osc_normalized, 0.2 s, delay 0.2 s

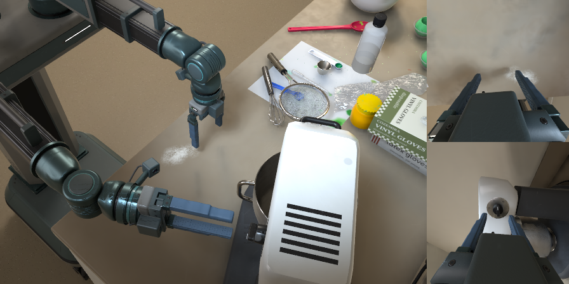R 878 -86 288, 89 45 0, -1 0 -100, 50. L 614 170 51, 0 0 -100, 0 -100 0, 80. Camera 1053 -320 913, -38 45 -81, 76 65 0

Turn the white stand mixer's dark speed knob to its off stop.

[0.090, 0.037, 0.003, 0.000, 0.000, 0.000, -0.25, 0.000, 0.000, 0.000, 0.000, 0.000, 0.000, -1.00]
